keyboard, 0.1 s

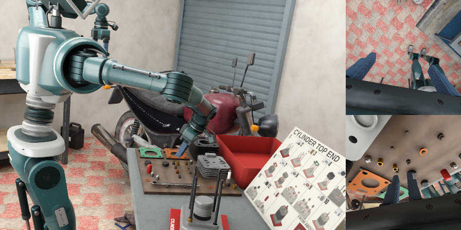R 89 518 1368, -36 92 15, -38 0 -93, 17. L -335 220 1822, 0 100 0, 57 0 -82, 110. Base. Camera 592, 3 26 97, 99 -12 0

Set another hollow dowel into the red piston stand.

R> f4 w5
